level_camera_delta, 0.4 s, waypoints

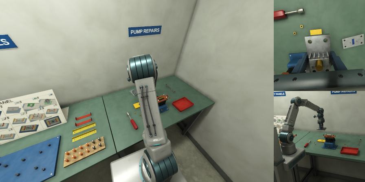R 20 542 626, 1 100 -1, -42 1 91, 58. Base. Head -20 41. Camera 727, 0 66 76, 100 0 0

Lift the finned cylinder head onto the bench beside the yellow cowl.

R395610530501500500490 B500500500
